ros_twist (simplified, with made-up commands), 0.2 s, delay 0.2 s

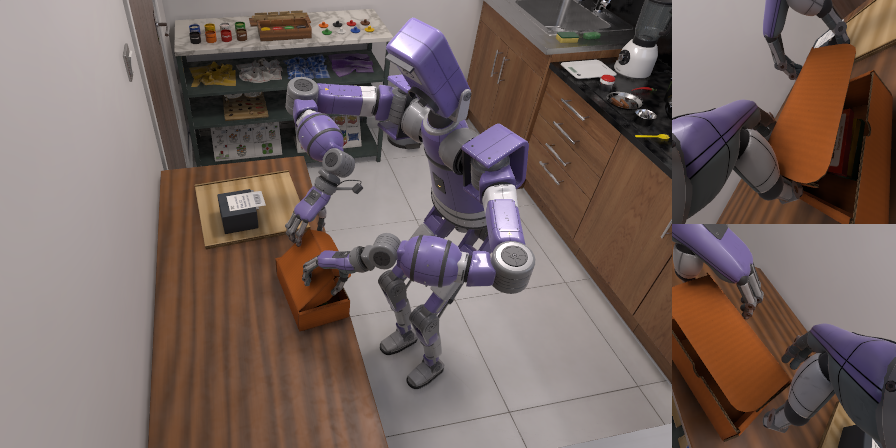R 501 -19 992, 9 -2 -100, 97 23 8, 70, tips 14 4 124, 21 90 125, 4 89 125, -12 89 121. L 550 139 969, 35 -7 -93, -51 82 -25, 60, tips 14 -10 124, 20 -88 125, 4 -82 125, -13 -79 122. Base. Camera 1030 932 2030, -40 -62 -67, -85 53 2

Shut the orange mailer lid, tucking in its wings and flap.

right_twist: {linear: {x: 0.000, y: 0.073, z: 0.012}, angular: {x: 0.06, y: 0.24, z: -0.42}}
right_gripper: {position: 0.071}
right_thumb: {thumb_x: 0.000, thumb_y: 0.000, thumb_z: 0.000}
right_index: {index_x: 0.000, index_y: 0.000, index_z: 0.000}
right_middle: {middle_x: 0.000, middle_y: 0.000, middle_z: 0.000}
right_ring: {ring_x: 0.000, ring_y: 0.000, ring_z: 0.000}
left_twist: {linear: {x: 0.000, y: 0.000, z: 0.000}, angular: {x: 0.00, y: 0.00, z: 0.00}}
left_gripper: {position: 0.058}
left_thumb: {thumb_x: 0.000, thumb_y: 0.000, thumb_z: 0.000}
left_index: {index_x: 0.000, index_y: 0.000, index_z: 0.000}
left_middle: {middle_x: 0.000, middle_y: 0.000, middle_z: 0.000}
left_ring: {ring_x: 0.000, ring_y: 0.000, ring_z: 0.000}
cmd_vel: {linear: {x: 0.000, y: 0.000}, angular: {z: 0.00}}
